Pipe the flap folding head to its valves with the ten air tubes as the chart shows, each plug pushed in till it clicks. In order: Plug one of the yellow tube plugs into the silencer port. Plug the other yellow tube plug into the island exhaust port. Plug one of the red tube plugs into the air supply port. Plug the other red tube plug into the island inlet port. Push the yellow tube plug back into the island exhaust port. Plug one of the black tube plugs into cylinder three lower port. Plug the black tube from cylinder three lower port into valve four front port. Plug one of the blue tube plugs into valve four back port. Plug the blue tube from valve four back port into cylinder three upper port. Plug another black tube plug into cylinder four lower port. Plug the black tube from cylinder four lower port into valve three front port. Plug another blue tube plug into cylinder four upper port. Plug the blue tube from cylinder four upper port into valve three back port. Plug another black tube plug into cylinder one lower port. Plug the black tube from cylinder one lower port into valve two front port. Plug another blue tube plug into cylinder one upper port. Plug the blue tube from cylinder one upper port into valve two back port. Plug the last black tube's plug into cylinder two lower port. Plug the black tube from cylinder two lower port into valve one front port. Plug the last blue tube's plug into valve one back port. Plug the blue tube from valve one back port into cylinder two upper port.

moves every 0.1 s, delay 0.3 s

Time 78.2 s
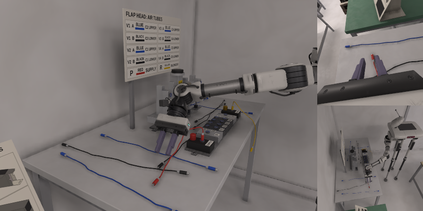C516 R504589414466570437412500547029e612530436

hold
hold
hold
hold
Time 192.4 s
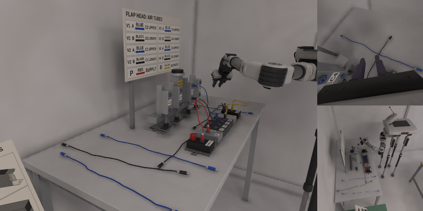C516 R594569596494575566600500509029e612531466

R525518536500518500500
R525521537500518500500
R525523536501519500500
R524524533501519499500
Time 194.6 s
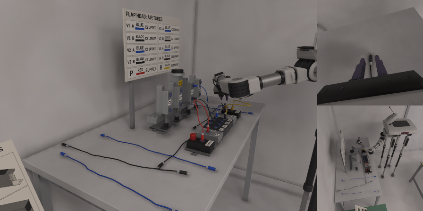C516 R620600634536575556584500446029e597554510

R502515502500506500500
R501513501
R501510500
R500505500
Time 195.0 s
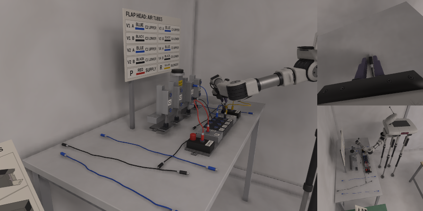C516 R622606636545574550574500433019e598559517

hold
hold
R500501500499500501481
hold
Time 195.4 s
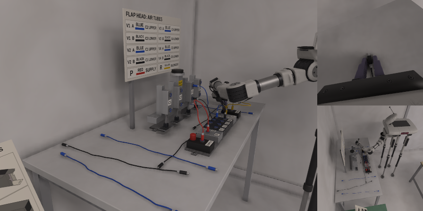C516 R622609636546574549573500432019e598560517

R500501500500500500500
hold
hold
hold
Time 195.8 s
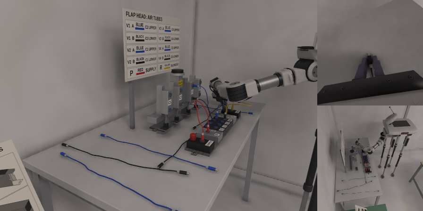C516 R622609636546575549573500431014e598560517

R499495500
R499484500
R500469500
R501455500
R501460500
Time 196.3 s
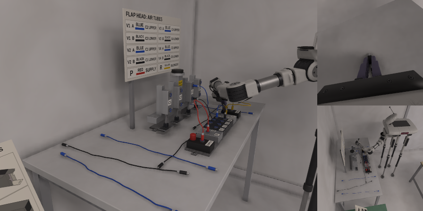C516 R622608636546574549573500432010e598558517

R500480500
R500496501
hold
hold
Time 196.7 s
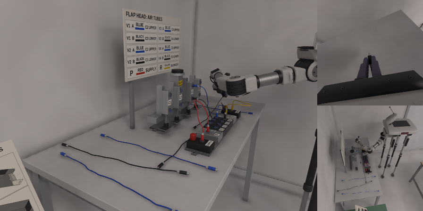C516 R622592636545574549573501432010e596551517

hold
R504488507501498499500
R508475514502495498500
R512463520503492498500
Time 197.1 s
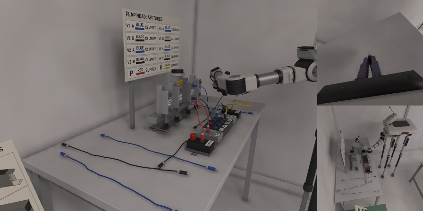C516 R622592636546574549573500432010e596551517

R514457524504490497500
R515453527504489497500
R515453527504489497500
R516452526504489497500
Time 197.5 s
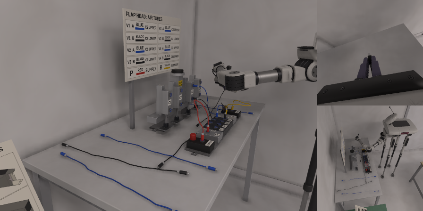C516 R626580643543571555579500438010e595547519

R515452526505489498500
R516453524505489498500
R520453520505489498500
R526456509505488498500
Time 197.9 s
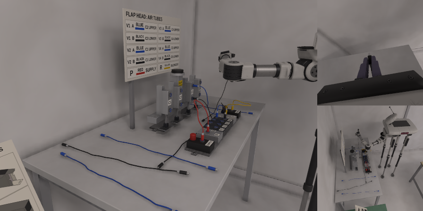C516 R633557656535566567589500454010e594532529

R532459497506487498500e505464498
R536466485506488498500e505467490
R535470478505489498500e507467489
R528465478505488498500e508469490
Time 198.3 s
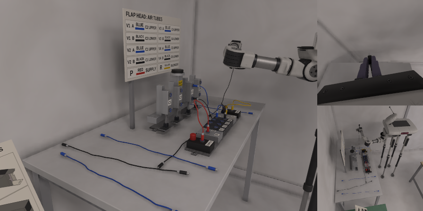C516 R644538660523559577596501471010e596516532

R518458482506486498500
R500453492507485499500e506483498
R484450501507485500500e503493504
R472451508506487500500e503492504
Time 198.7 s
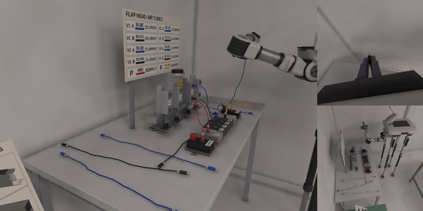C516 R656525652512553584599500486010e598505528

R468453510505488500500e502495506
R468453509505487500500e502497510
R471453508506487501500e502499515
R478453504506489502500e504495515
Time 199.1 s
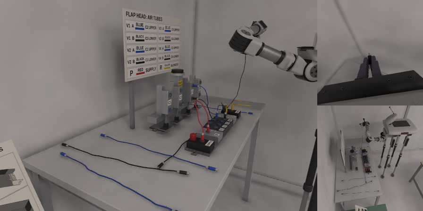C516 R648504653494545589600500507010e600499528

R487456499505490501500e505494515
R492466496504492501500e504497514
R493479495503494501500e502499507
R494497494
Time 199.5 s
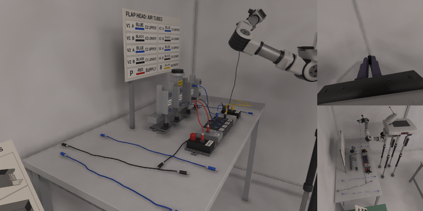C516 R637484655478537590597500524010e601498534

R495512492
R495529490500499500500
R494540489
R494544490
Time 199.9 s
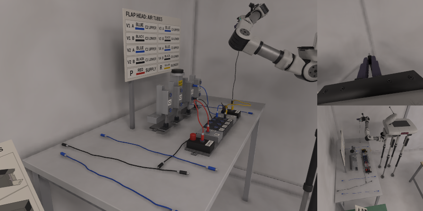C516 R635477653471534589595500531010e602497536

R494541490
R496525494
R499509498
hold
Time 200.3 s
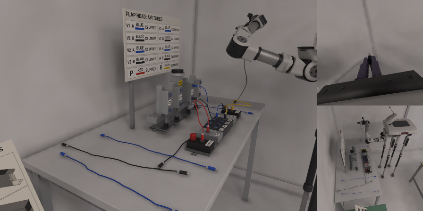C516 R632494648470534589595500532010e598506530

hold
R496514494
R492527488
R489531483498498499500
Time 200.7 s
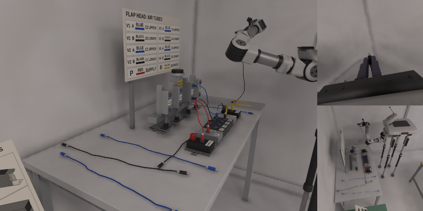C516 R632498647470534589595500532010e597510528

R486530480496494498500
R483530475494491498500
R480531470493490497500
R477531465492489497500
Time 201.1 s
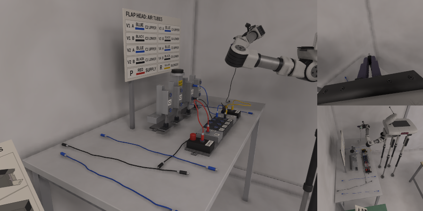C516 R627511640467537587594500535010e595518520

R475531462492489496500
R474529460493489496500
R473528459493488496500
R472526458493488495500e509506463
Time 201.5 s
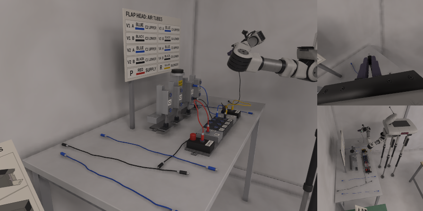C516 R617524626456547577587500550010e595522508

R472523457493488494500
R472521456493488494500
R472521456493488495500
R472520456494489495500
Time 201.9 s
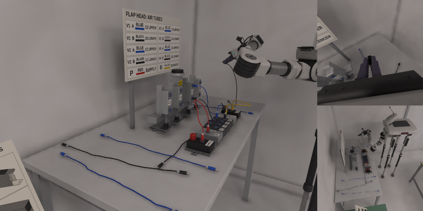C516 R605535608448557563577500564010e599526491

R472520456494489494500
R472521457494488493500
R474525459495488493500
R479533466496491495500
